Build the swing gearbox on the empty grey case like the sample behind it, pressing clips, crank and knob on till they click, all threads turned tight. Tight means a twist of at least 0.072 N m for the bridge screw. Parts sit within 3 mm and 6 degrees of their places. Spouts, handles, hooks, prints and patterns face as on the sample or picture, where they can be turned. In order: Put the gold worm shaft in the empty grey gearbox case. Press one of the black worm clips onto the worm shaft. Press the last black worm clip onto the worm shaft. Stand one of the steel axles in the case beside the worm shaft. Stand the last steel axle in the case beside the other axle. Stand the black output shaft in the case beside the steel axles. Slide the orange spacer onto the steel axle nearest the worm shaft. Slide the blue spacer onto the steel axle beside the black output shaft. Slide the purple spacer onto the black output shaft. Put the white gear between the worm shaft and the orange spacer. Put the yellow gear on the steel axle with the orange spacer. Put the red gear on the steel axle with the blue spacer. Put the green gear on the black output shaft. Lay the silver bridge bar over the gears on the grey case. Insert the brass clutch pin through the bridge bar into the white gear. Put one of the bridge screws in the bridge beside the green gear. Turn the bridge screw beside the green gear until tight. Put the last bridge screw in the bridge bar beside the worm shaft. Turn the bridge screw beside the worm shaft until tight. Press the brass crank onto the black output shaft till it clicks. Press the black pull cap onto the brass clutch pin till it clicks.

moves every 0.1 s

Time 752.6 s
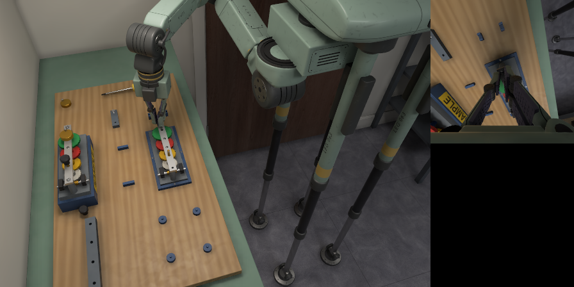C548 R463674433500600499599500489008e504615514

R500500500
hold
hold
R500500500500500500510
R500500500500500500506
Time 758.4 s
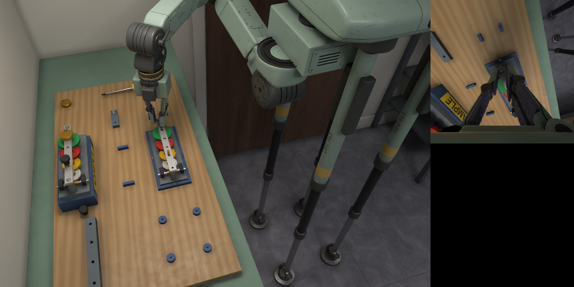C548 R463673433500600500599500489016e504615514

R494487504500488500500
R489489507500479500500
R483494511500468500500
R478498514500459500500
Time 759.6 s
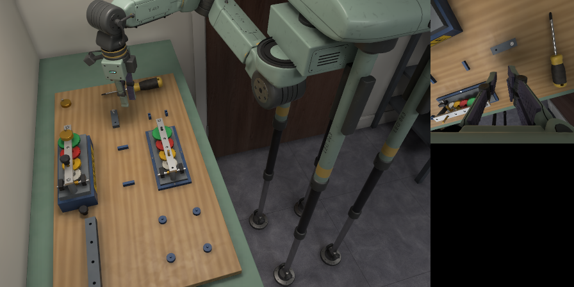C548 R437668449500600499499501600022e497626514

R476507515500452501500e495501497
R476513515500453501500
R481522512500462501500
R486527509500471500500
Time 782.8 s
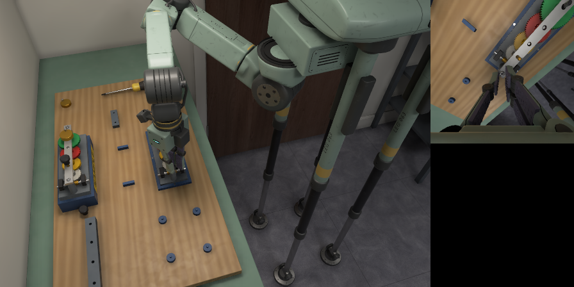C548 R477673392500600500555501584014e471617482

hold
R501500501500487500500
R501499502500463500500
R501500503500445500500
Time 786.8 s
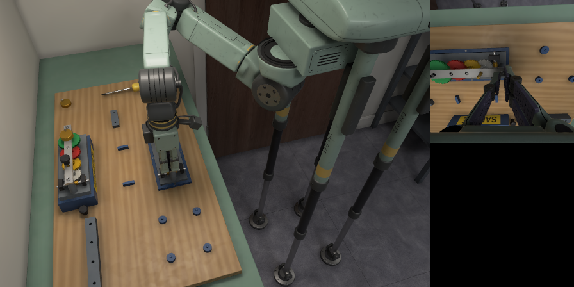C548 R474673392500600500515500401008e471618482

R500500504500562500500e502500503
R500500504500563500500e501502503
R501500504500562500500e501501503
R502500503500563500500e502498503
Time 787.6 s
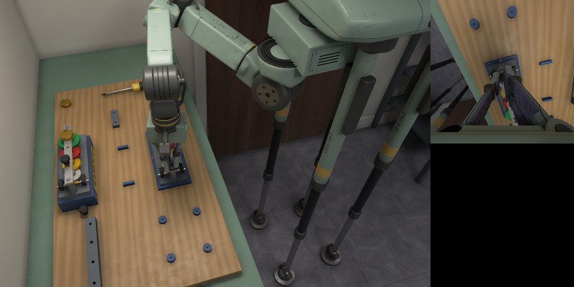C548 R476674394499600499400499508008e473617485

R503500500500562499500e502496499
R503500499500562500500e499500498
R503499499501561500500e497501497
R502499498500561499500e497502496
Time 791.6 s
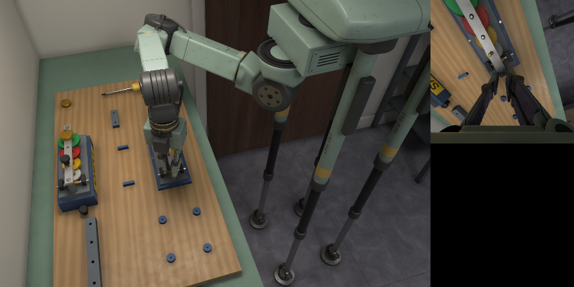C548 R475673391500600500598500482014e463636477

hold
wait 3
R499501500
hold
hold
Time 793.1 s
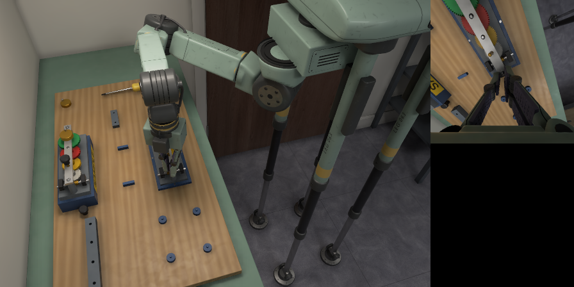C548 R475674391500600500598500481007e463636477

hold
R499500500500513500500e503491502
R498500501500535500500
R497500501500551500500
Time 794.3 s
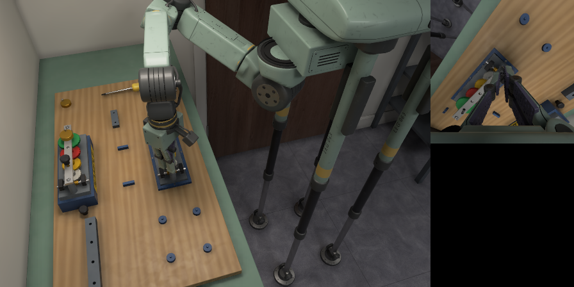C548 R474674393500600500441500419007e472618484

R502500503500557500500e502499503
R502500502500558500500e501501502
R503500502500558500500e500502501
R503500501500559500500e499502500
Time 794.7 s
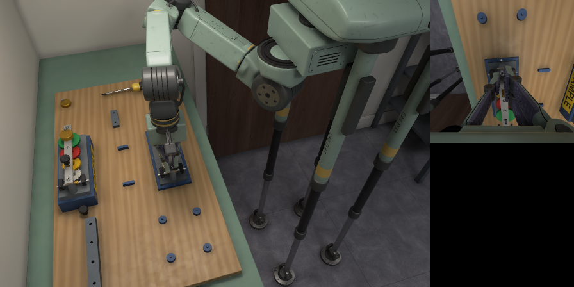C548 R475674394499600499401499489007e472619484

R503500500500559500500e499501499
R503500500500558500500e501497499
R503500499500559499500e499500498
R503500498500558499500e498501498
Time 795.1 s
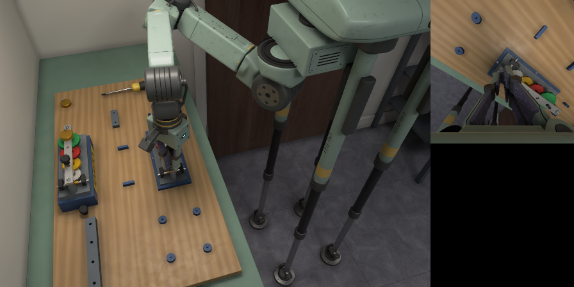C548 R477674394499600500419500559007e472618484

R502500498500558500500e499499497
R502500497500557500500e498500497
R501500497500559500500e497502497
R500500497500558500500e497501497
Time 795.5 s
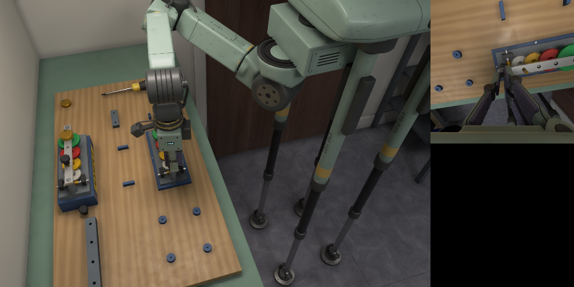C548 R477674392499600500500500600007e471618482

R500500497500558500500e497502498
R499500497499559500500e501496498
R498500497499558500500e503492498
R498500498500550499500e501496499
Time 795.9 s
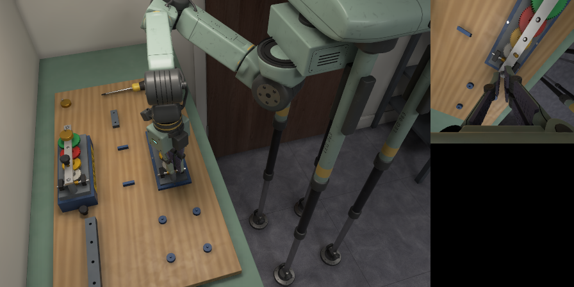C548 R477674391499600500574501567008e471617481

R498500499500537499500
R499500499500522500500e502495500
hold
hold
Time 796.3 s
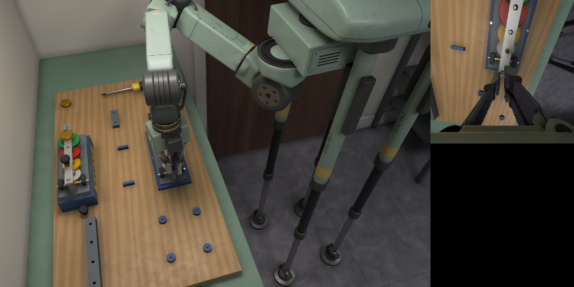C548 R476674390500600500589500545007e471615481

hold
R499500500500509500500
R499500500500515500500
R499500501500512500500
hold
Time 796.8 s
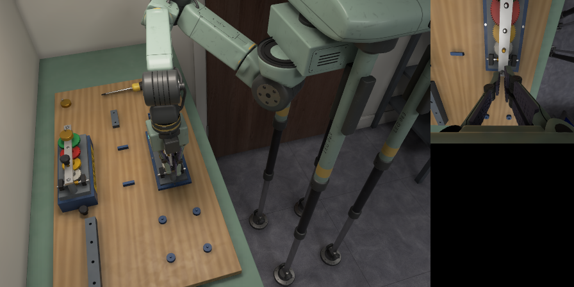C548 R476674390500600499595500532008e473613481

hold
R500500500500500500500
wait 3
R500500501500500500510
R500500501500500500506
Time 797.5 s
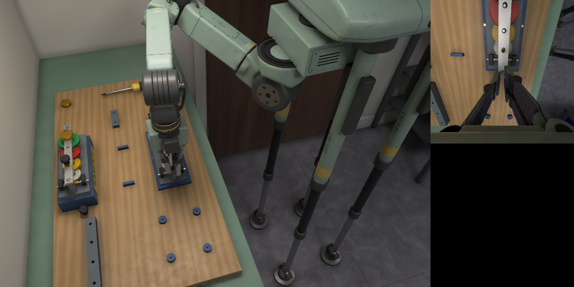C548 R476674390500600499595500531009e473613481

hold
hold
R500500499500498500500
R501499500500482500500
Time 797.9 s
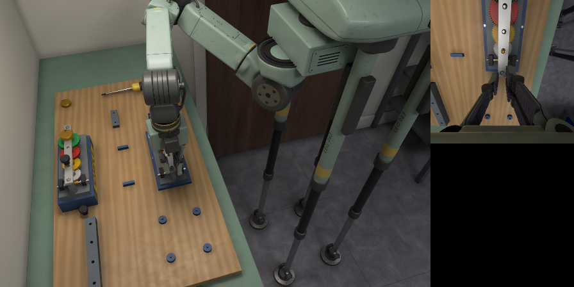C548 R476674390500600499595500532014e473613481

R501500502500462501500
R502500503501449501500e488526500
R502501503501446500500
R502500502500456500500
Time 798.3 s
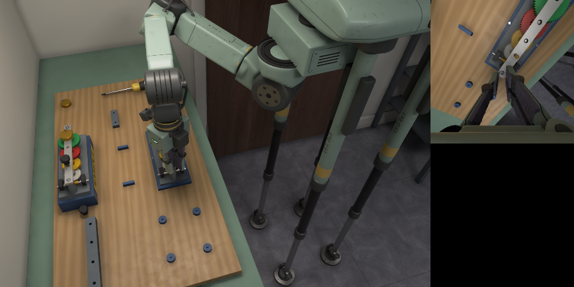C548 R477674391500600500556500583014e468623481

R501500501500471500486
R501500501500484500500
hold
hold
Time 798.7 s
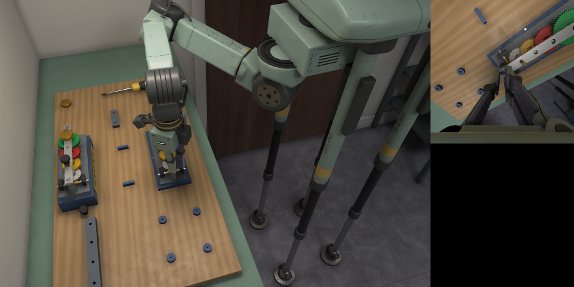C548 R477674392500600499531501595008e467626481

hold
hold
hold
hold
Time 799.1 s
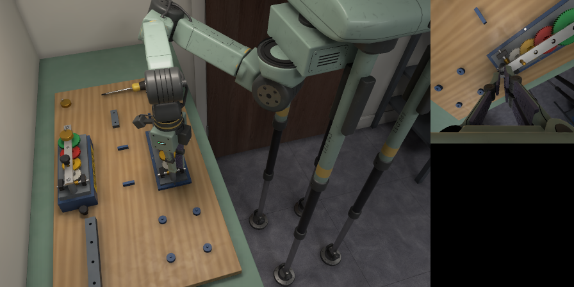C548 R477674392500600499531501595007e467626481

R500501500501501500500
R499501499501515500500
R499501499500532500500
R498501498499543500500e508482502
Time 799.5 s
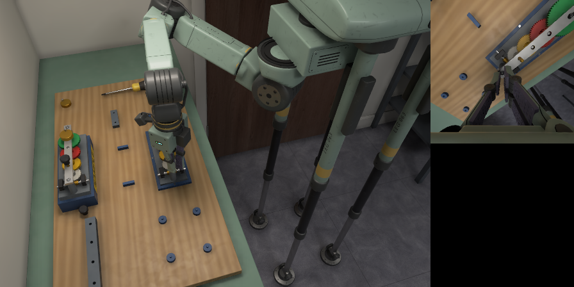C548 R477673392499600500551500586000e468622481

R498502498500543500500
R498502498500536500500
R498502498499524500500
R499502499499511500500
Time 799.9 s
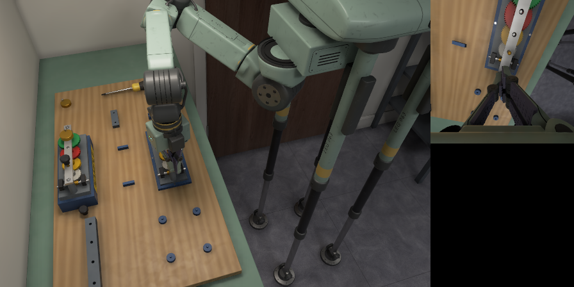C548 R477673391499600500586501551000e472616481

hold
hold
R500500500500500500500
hold
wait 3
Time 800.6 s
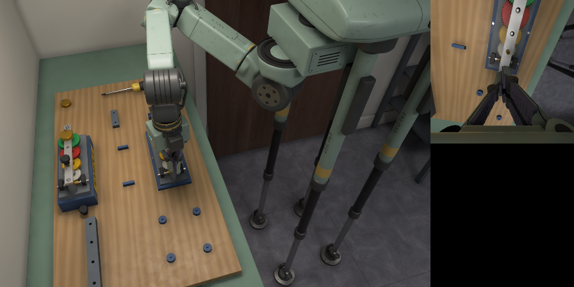C548 R477673391499600500587501549000e472615481

R500500500500500499514
R500499500500497499500
R500500500500484500500
R500502500500472500500
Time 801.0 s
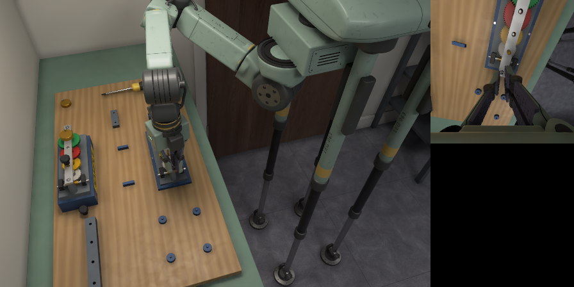C548 R477673391500600500582500557013e471616481

R501502501500476500500
R501501501500485500486
R500500500500493500500
hold
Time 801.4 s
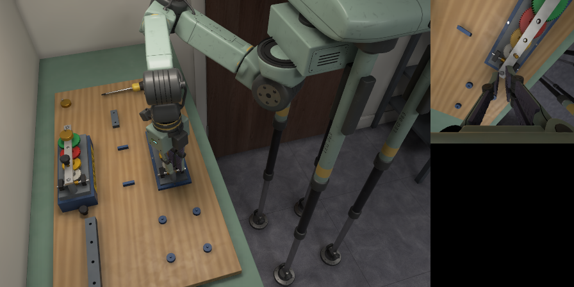C548 R477674391500600500565500576010e470620481

hold
R500500500
hold
hold
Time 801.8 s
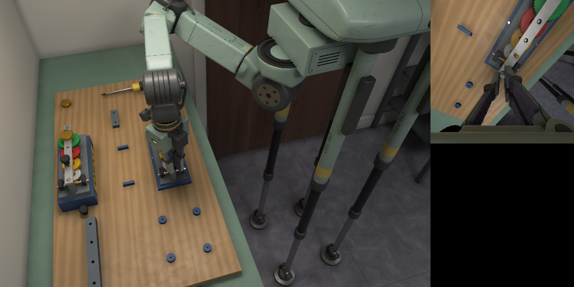C548 R477674391500600500565500576008e470620481

hold
R500500500500502500500
R500500499500513500500
R499500499500523500500e504491500
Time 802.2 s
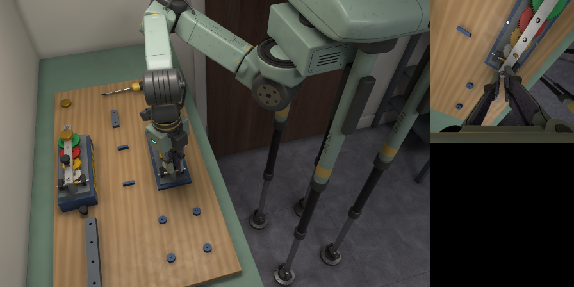C548 R477674391500600500570500571008e470619481

R499500499500523500500
R499500499500516500500
R499500500500508500500
hold
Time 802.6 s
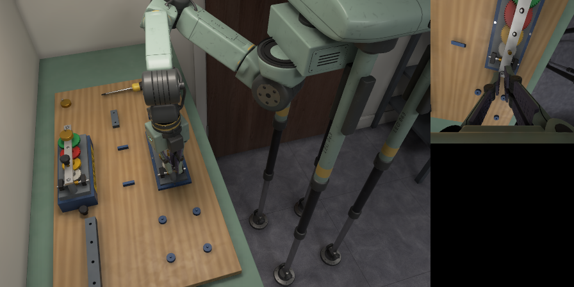C548 R476674391500600500585500553008e471616481

R500500500
hold
R500500500500500500510
R500500500500500500507
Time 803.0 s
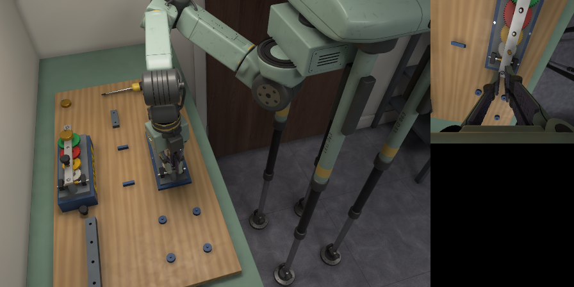C548 R476674391500600500585500552012e471616481

hold
hold
R500499500
R500494500
R500486501
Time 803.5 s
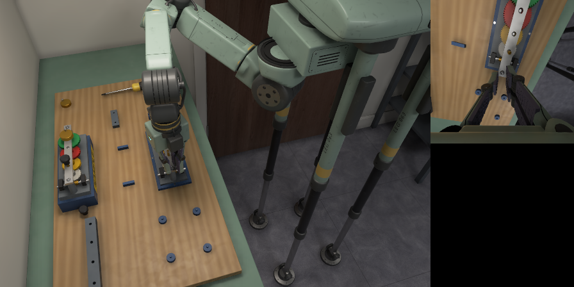C548 R476673391500600500585500552015e472615481

R499474506500499500500
R497466513
R493468525500497500500e513500521
R489476538500495500500e516510531
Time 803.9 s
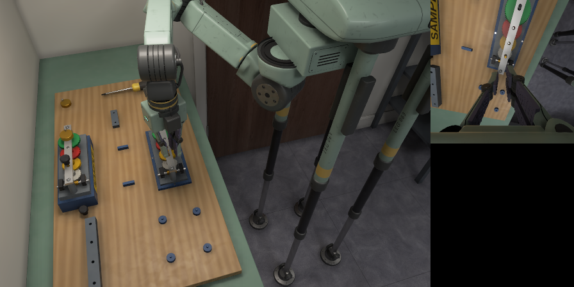C548 R475661396500600500584500554015e476613486

R486489549500494500500e520520540
R484499556500494500500e527522544
R484511557501494500500e536516545
R486520554501494500500e542508541
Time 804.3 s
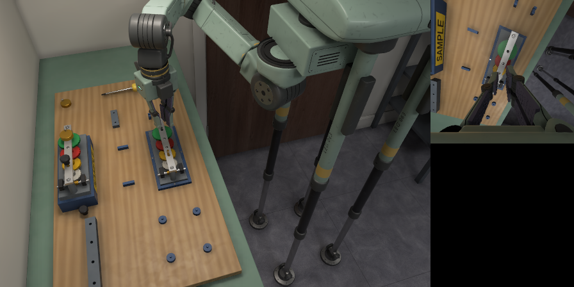C548 R468659418500600499579501561015e487621504

R488528545501494500500e538507533
R491530533501496500500e526513524
R495525518501498500500
R498516508
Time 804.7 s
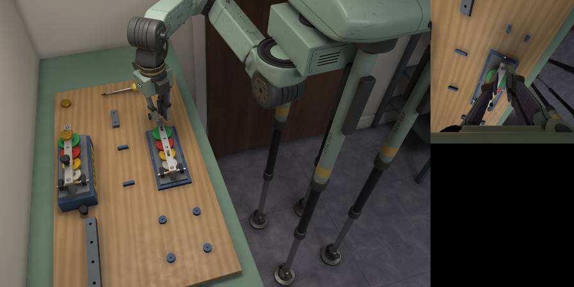C548 R465669432500600500576500566015e498626515

R499507503
hold
hold
hold
R500503499
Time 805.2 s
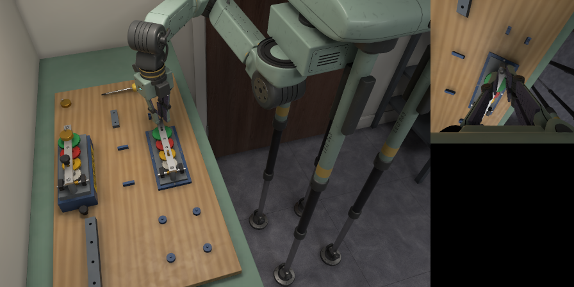C548 R464672434500600500575500566015e499627516

R500505499499499501500
R501504499
R501502500500500500485
hold
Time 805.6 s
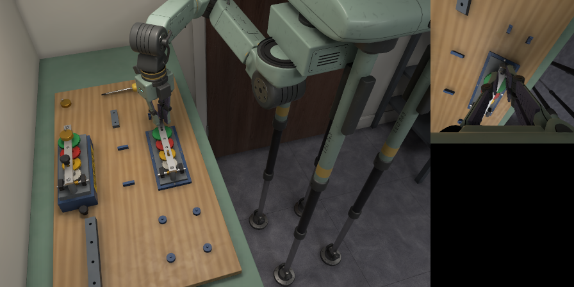C548 R464674433500600500575501566013e499628516

hold
hold
hold
hold
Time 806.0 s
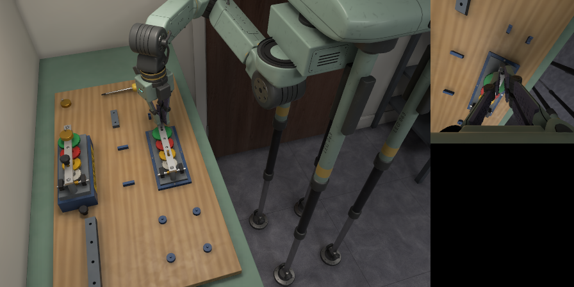C548 R464674433500600500575500566008e499628516

hold
hold
R499500500500503500500
R499500499500518500500
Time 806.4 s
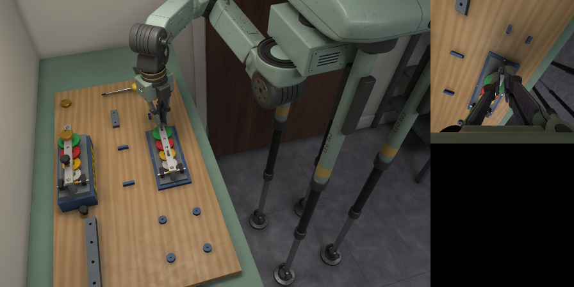C548 R464674433500600500576500565008e499627516

R498500499500534500500
R498500499500542500500
R497500499500543500500e508480497
R498500500500534500500
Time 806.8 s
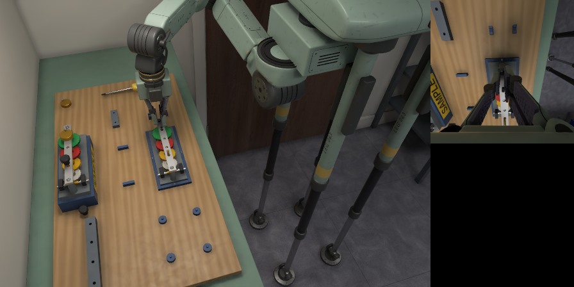C548 R463674433500600500599500516007e502619515

R499500500500522500500
R499500500500511500500
hold
hold
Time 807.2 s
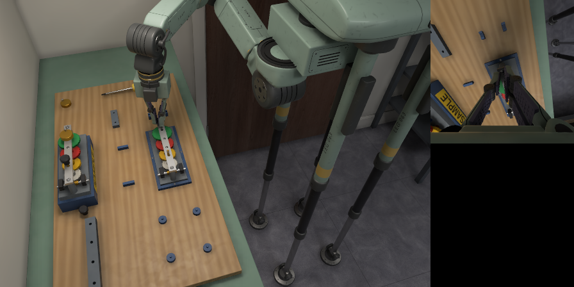C548 R463674433500600500600500496008e503616514

R500500500500500500510
R500499500500500500507
hold
hold
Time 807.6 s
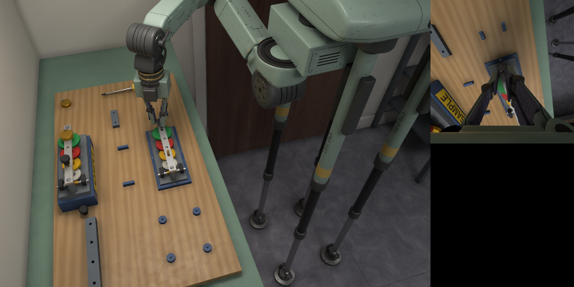C548 R463674433500600500600500496015e503616514

R500499500
R500494500
R499489500
R495487502500495500500
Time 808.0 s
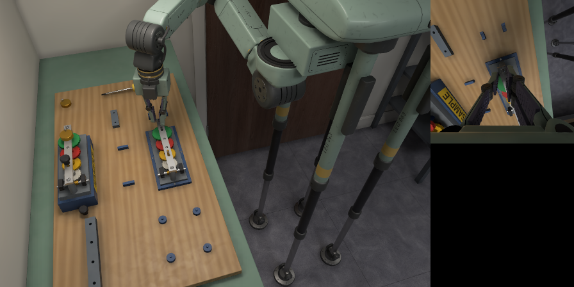C548 R463671433500600500600500496015e503615514

R489489505500488500529
R478494510500476500500
R468498514500466500500
R461500517500458500500
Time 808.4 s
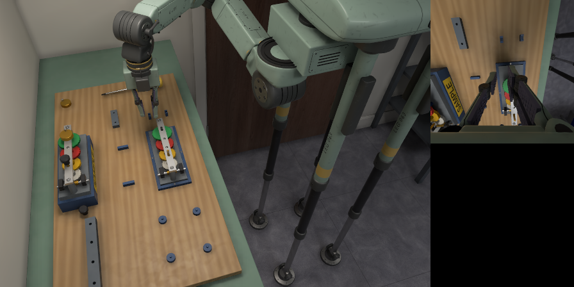C548 R454668437500600500596500527026e500620514

R456500519500452501500
R454501520500450501500e486511495
R454501521500450501500e487503492
R454500521501450501500e488496490
